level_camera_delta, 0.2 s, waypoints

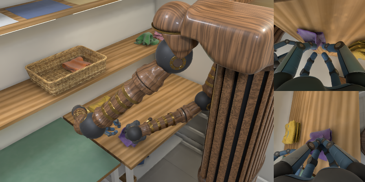R -30 1110 1227, 3 64 77, -9 77 -63, 5, tips 0 -4 181, 8 6 182, -3 21 174, -5 7 181. L -167 1103 1256, 65 70 31, -76 62 20, 30, tips 0 25 179, 25 0 179, 0 -25 179, -25 0 179. Base. Camera 1196, -2 55 83, 100 3 0

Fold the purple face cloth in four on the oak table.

R497505496502500499495t500536473i449494457m503470479r551493458 L500500500t500501499i500500500m500500500r499500500
